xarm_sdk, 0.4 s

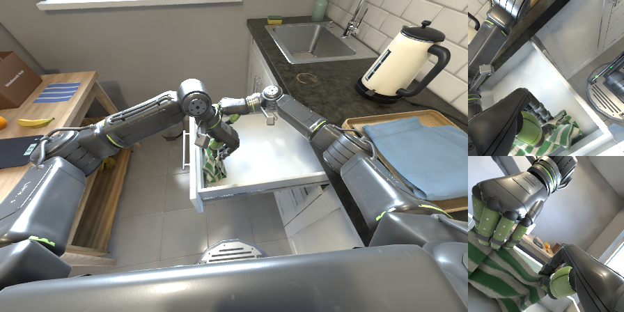R 551 19 892, -2 60 -80, -4 80 60, 0, tips 15 36 124, 21 49 125, 6 51 125, -12 47 121, -28 49 109. L 407 10 892, -1 29 -96, -4 96 29, 1, tips 12 -30 124, 21 -46 124, 2 -47 126, -13 -48 122, -28 -49 109. Base. Head -5 55. Camera 96 -5 1340, 57 -5 -82, -9 -100 0
right.set_servo_cartesian([550.9, 18.6, 892.3, 143.1, 0.6, -177.7])
right.set_gripper_position(0)
right.move_thumb(15.4, 36.4, 123.7)
right.move_index(21.2, 49.5, 125.3)
right.move_middle(6.2, 50.6, 125.2)
right.move_ring(-12.5, 47.0, 121.2)
right.move_little(-27.8, 48.9, 109.3)
left.set_servo_cartesian([406.7, 10.4, 892.3, 163.2, 0.2, -177.4])
left.set_gripper_position(10)
left.move_thumb(12.1, -30.5, 123.5)
left.move_index(20.8, -45.7, 124.1)
left.move_middle(2.2, -47.4, 125.8)
left.move_ring(-12.9, -47.7, 122.0)
left.move_little(-28.0, -49.4, 109.4)
base.move(0.0, 0.0, 0.0)
head.move(-4.9, 55.0)

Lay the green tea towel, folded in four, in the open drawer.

right.set_servo_cartesian([553.3, -7.8, 873.8, 145.3, 0.7, -177.6])
right.move_thumb(19.0, 70.1, 106.8)
right.move_index(18.7, 29.3, 115.1)
right.move_middle(4.6, 41.1, 119.8)
right.move_ring(-12.5, 47.3, 121.6)
right.move_little(-27.6, 48.9, 109.3)
left.set_servo_cartesian([409.2, -16.5, 874.4, 162.2, 0.3, -177.4])
left.set_gripper_position(0)
left.move_thumb(19.1, -64.1, 109.4)
left.move_index(18.4, -28.9, 115.5)
left.move_middle(5.2, -37.4, 120.1)
left.move_ring(-12.8, -47.5, 121.8)
left.move_little(-27.9, -49.3, 109.4)
